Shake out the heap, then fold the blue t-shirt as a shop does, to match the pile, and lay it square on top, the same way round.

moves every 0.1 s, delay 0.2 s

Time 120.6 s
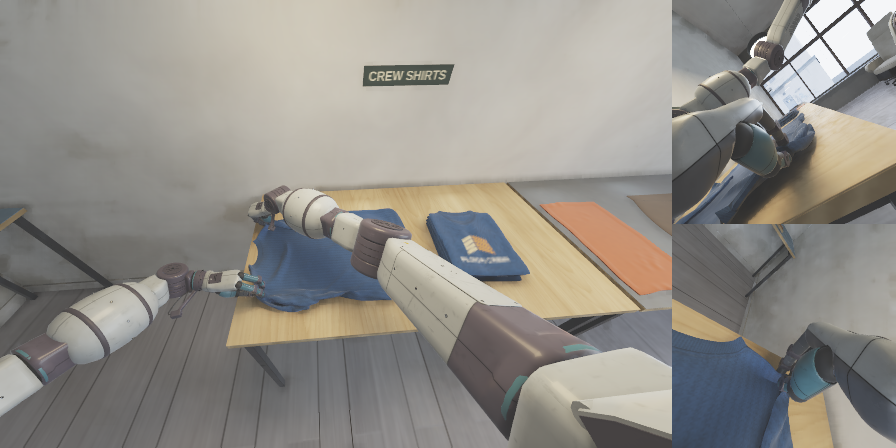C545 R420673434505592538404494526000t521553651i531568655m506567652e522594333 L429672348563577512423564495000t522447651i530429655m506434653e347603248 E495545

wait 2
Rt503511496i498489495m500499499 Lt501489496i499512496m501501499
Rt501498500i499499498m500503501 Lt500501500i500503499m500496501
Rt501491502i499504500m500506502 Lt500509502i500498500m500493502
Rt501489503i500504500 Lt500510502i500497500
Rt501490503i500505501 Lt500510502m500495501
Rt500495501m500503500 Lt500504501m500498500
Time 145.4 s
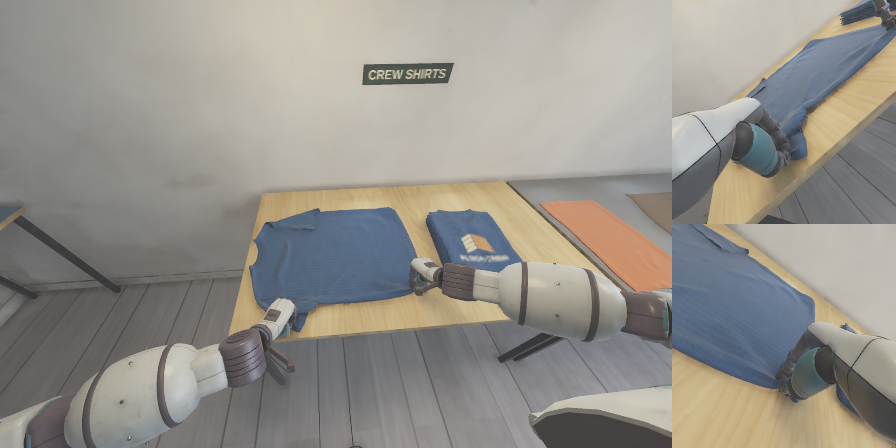C544 R568678356501600500491500600000t517548654i530561654m505564655e658574270 L459678323502599515486515402000t521445650i529431654m506434652e350609241 E495545

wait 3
R500501500 L499499501
R500499501 L499496503
R500498502 L499492505
R500497502 L500490506
R500496501 L500490506
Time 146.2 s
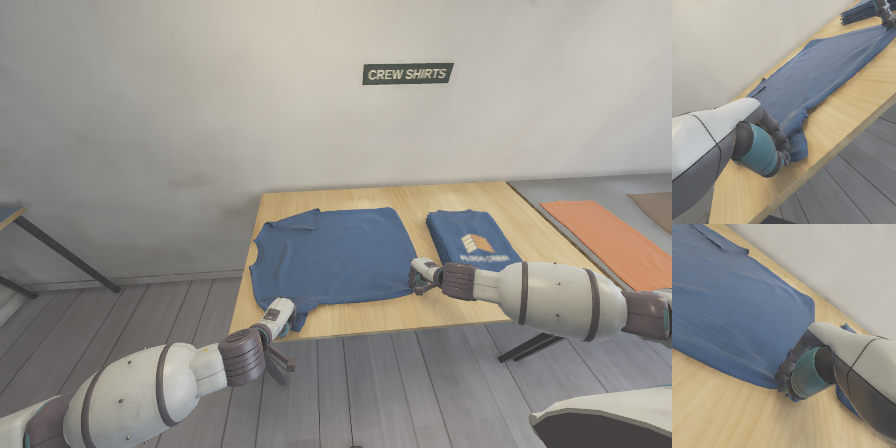C545 R568677356501600500491500600000t517548654i530561654m505564655e658574270 L459676324502599515486515402000t521445650i529431654m506434652e349609241 E495545

R500495502 L500489507
R500495503 L499487508
R500495503 L499486510499499500500
R500494503 L500486512498499500500
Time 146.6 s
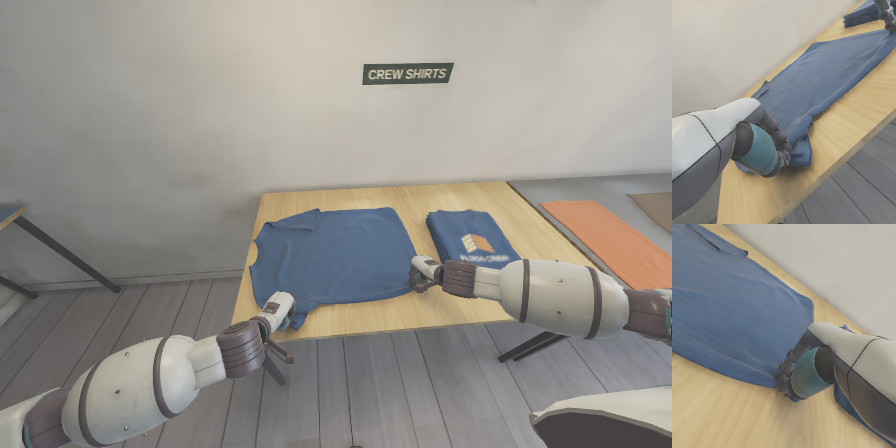C545 R568675357501600500491500600000t517548654i530561654m505564655e658573270 L459672327502599515486515402000t521445650i529431654m506434652e349608244 E495545

R500494504 L500485513497498500500
R500494504 L500483515496498501500e503496520
R500494505 L501482517495498501500e504496523
R500494506 L501482519495497501500e506497523
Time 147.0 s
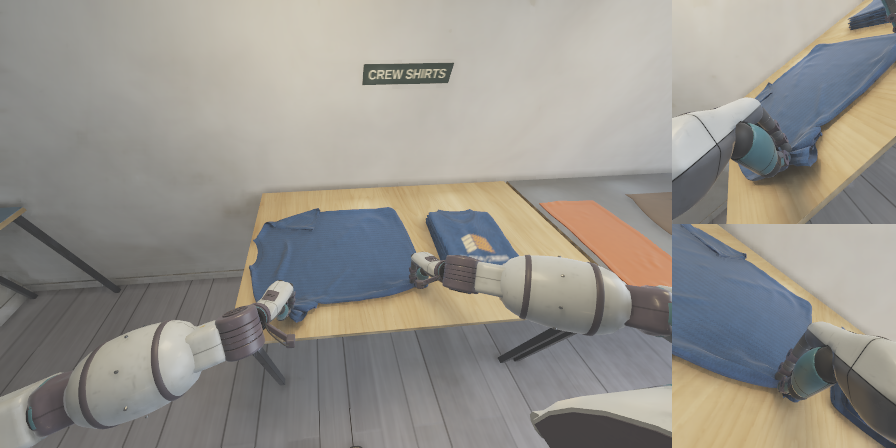C545 R568672358501600500491500600000t517548654i530561654m505564655e658572271 L458665332502599512488512401000t521445650i529431654m506434652e350606250 E495545

R499495506 L501482520495497501500e507498523
R499494507 L500482521495497501500e507498523
R499495507 L500484520495497500500e508499522
R499494508499500500500 L500485520496498500500e507498521
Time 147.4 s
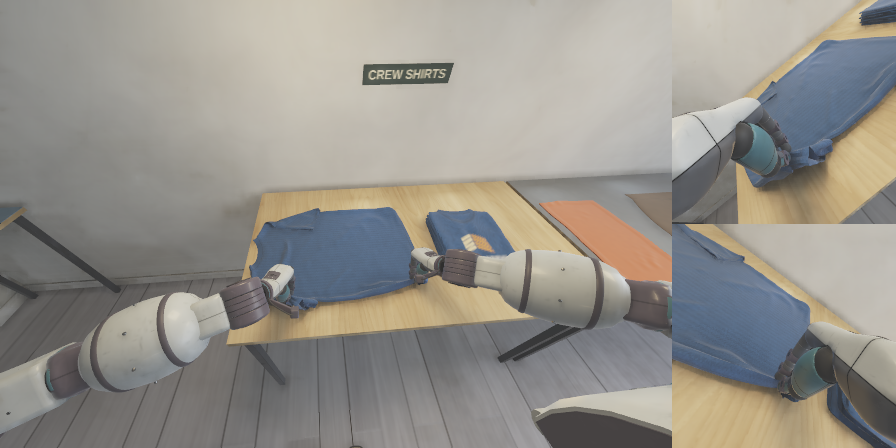C545 R568670361501600500491500600000t517548654i530561654m505564655e658572272 L459656341500600503492503400000t521445650i529431654m506434652e353605260 E495545

R499495508498500500500 L501485520497498501500e508497521
R499495508496500500500 L500487520497498501500
R500496509496500500500 L500488519497498500500
R500498508496500500500 L500491517497498500500
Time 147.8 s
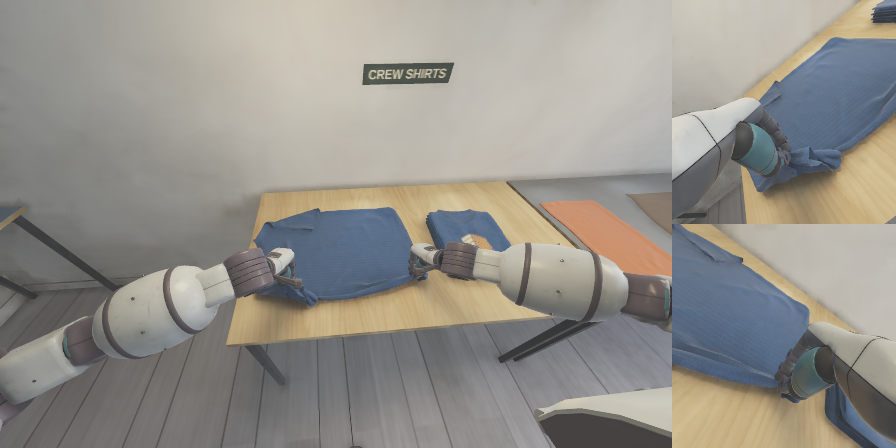C545 R567667365501600497491503600000t517548654i530561654m505564655e657571275 L459649350500600498496498400000t521445650i529431654m506434652e356604269 E495545

R499497508496500500500 L499491516498499500500
R499497508496500500500 L500492514498499500500
R499498507497500499500 L500493513498499500500
R500497506497500499500 L500494512499499500500
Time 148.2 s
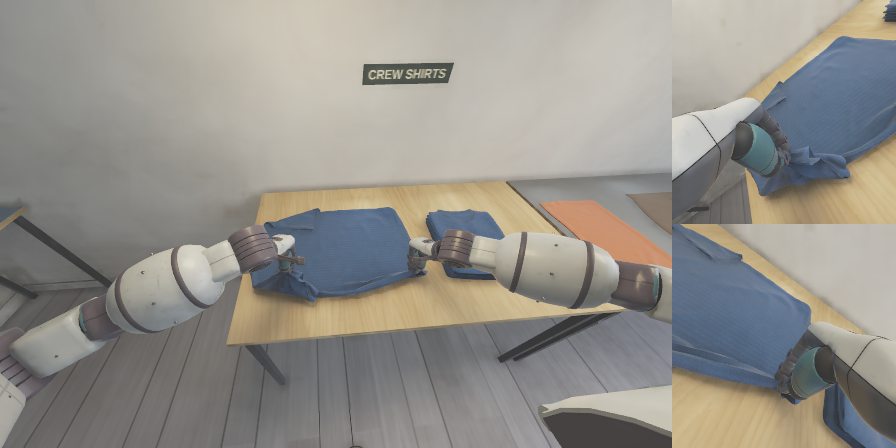C545 R567666368501600491491509599000t517548654i530561654m505564655e655572278 L459645357500600494498494400000t521445650i529431654m506434652e359603275 E495545

R500498506 L500495511499499501500
R499499505498500500500 L500496509499499501500
R499499504498500500500 L500496508499499500500
R500499503
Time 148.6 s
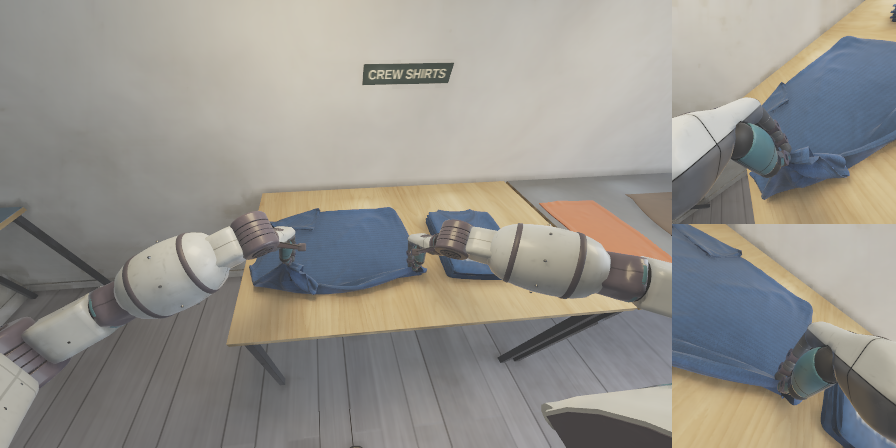C545 R567665370501599487492513599000t517548654i530561654m505564655e654572281 L459643361500600492499492400000t521445650i529431654m506434652e361603279 E495545

hold
L500500500
hold
hold
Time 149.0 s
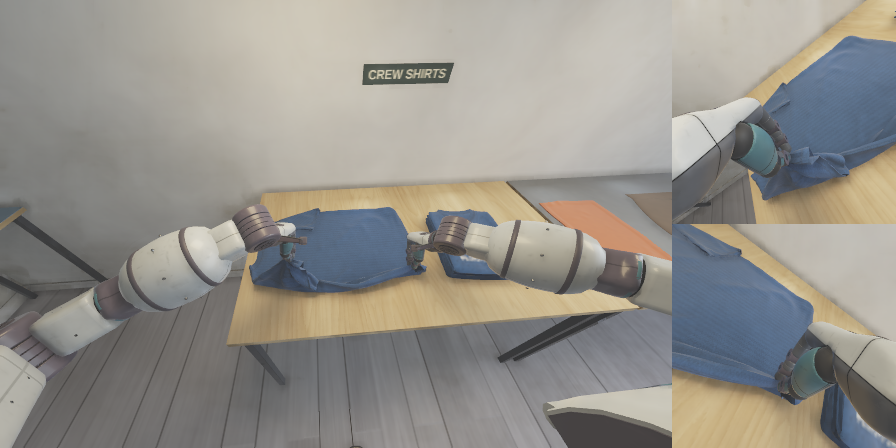C545 R567665371501599486492514599000t517548654i530561654m505564655e654572281 L459643363500600491500491400000t521445650i529431654m506434652e362603279 E495545

hold
hold
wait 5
R500500502499500500500 L499502504499500500500
R500500504 L499503508
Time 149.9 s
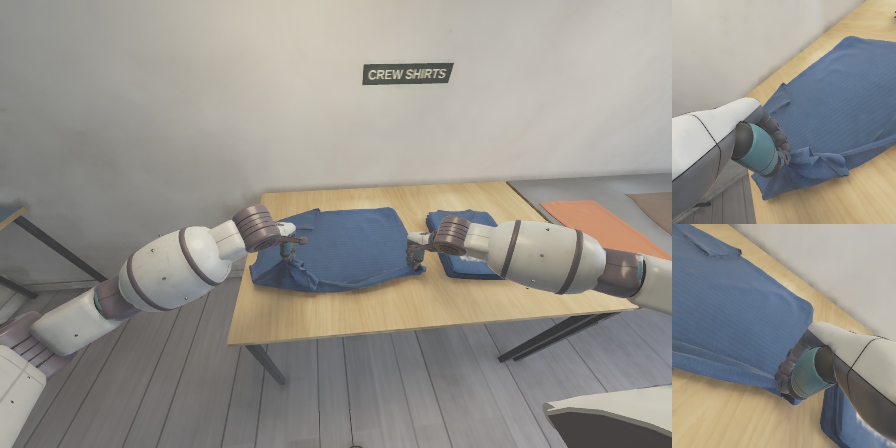C545 R567665371501599486492514599000t517548654i530561654m505564655e654572281 L459642363500600491500491400000t521445650i529431654m506434652e362603279 E495545

R500501505498500500500 L499504511499500500500
R500501505 L499504512498500500500
R499501506498500500500 L499505513
R499501507498500500500 L499506515499500500500
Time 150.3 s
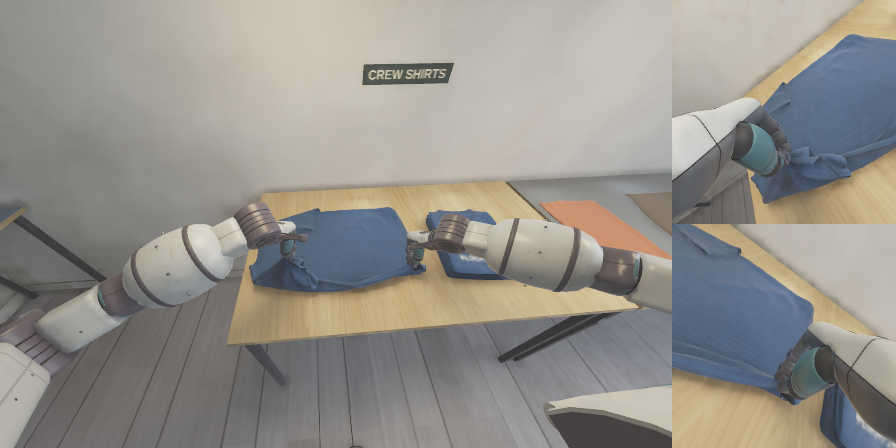C545 R567665373501599484492516598000t517548654i530561654m505564655e653573283 L458644366500599490500490401000t521445650i529431654m506434652e363603282 E495545

R500501507497500500500 L498508517498500500500e505498509
R500501508497500500500 L497508519498500500500
R500501510497500500500 L498509520498500500500
R500502510496500499500 L498511522498500500500
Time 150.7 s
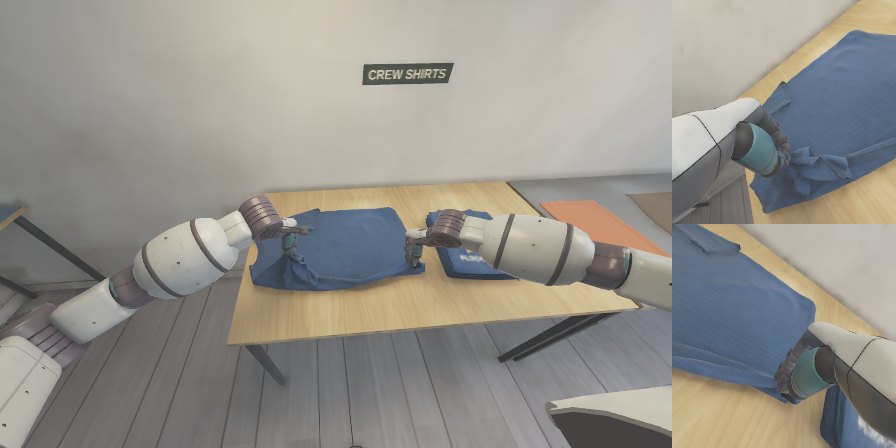C545 R567665376501598480492520598000t517548654i530561654m505564655e651574286 L457647374500599486500486401000t521445650i529431654m506434652e366602285 E495545

R500503510496500499500 L497512523498500500500
R500503509496500500500 L497514522498500500500
R500503509496500500500e494500511 L497514522498500500500
R500503509497500500500e493500511 L497514522498500500500
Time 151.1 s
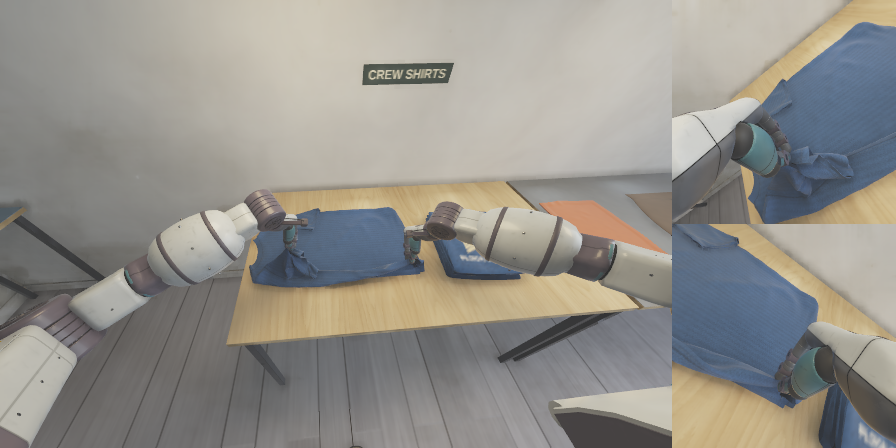C545 R567667380502597474492526596000t517548654i530561654m505564655e648575290 L456653383500598482500482402000t521445650i529431654m506434652e370603290 E495545

R500504508497500499500 L498515521498500500500
R500504509497500499500 L497515520498500500500
R499506507497500500500 L498516517498500500500
R500505506497500500500 L498515516499500500500
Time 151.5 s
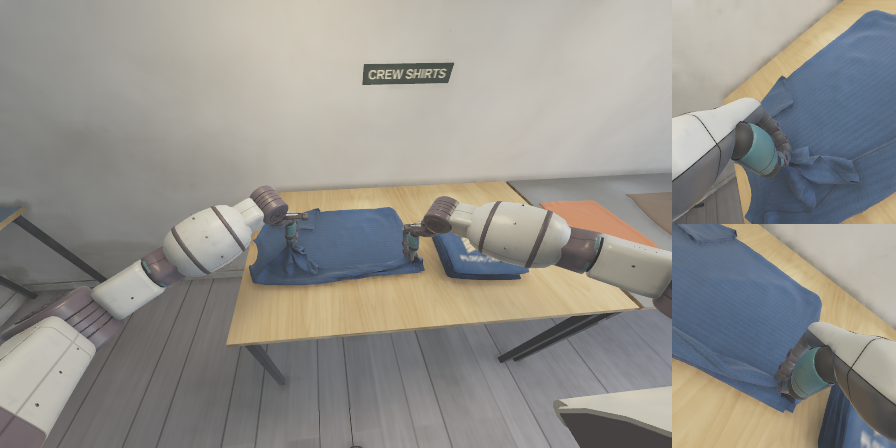C545 R567668384503595469492531595000t517548654i530561654m505564655e645576295 L455659393500598478499478402000t521445650i529431654m506434652e376604295 E495545

R501503505497500500500 L498512514499500500500
R500504504 L498511511499500500500
R500504504498500499500 L498510510499500500500e505499506
R500503504 L499509509e505499506
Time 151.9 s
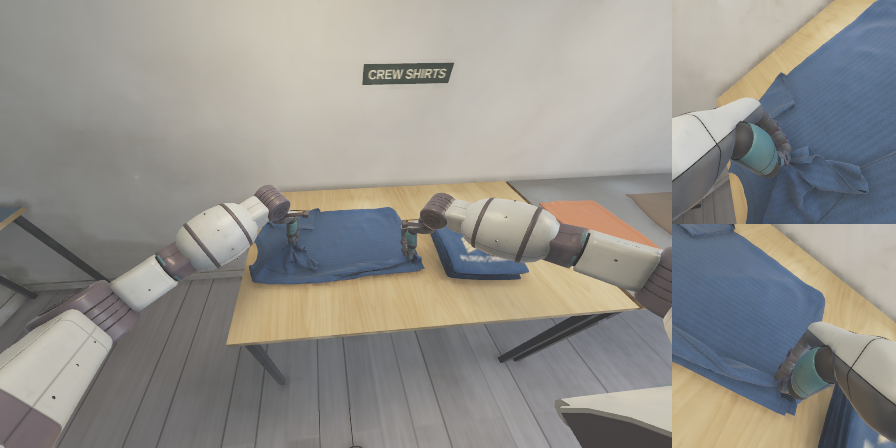C545 R567670385502594465492535593000t517548654i530561654m505564655e642577297 L454665399500597475499475403000t521445650i529431654m506434652e380605297 E495545

R500503503499500500500 L499508508500500500500
R500502502499500500500 L499507506499500500500
R500501501 L500504503
R500500501
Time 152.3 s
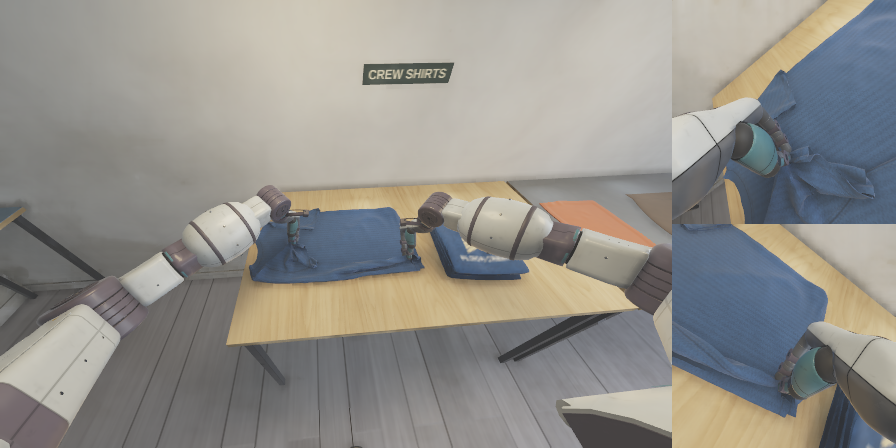C545 R567671386503593463492537593000t517548654i530561654m505564655e641578299 L454668402500597474499474403000t521445650i529431654m506434652e383605299 E495545

hold
hold
hold
hold
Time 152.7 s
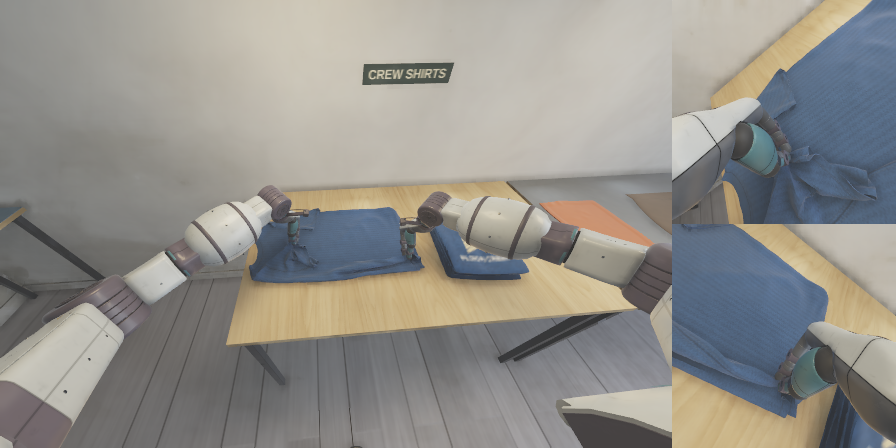C545 R567671387503593463492537592000t517548654i530561654m505564655e641578299 L454669402500596473499473404000t521445650i529431654m506434652e383605300 E495545

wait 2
R500500501499500500500 L499501502500499500500
R500501501498500500500 L497502504
R500501502498500500500 L497502506499499500500
R501501503498500500500 L497502507499498500500
